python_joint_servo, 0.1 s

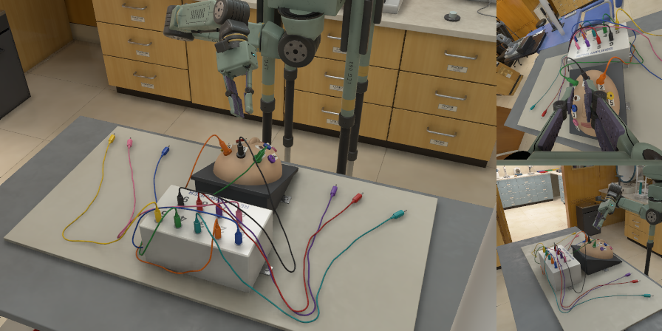R joints 85 92 -55 136 -87 64 60, 665 -2 225, 71 39 -59, 15 -90 -42, 18. Torso joints 618. Base. Camera 1649 409 896, -73 -30 -62, -37 93 -2
arm.servo_j([1.485, 1.609, -0.959, 2.367, -1.517, 1.113, 1.048])
arm.gripper.move(0.018)
torso.move(0.618)
base.move(0.000, 0.000, 0.000)

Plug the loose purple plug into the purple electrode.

arm.servo_j([1.315, 1.781, -1.010, 2.263, -1.380, 1.229, 1.142])
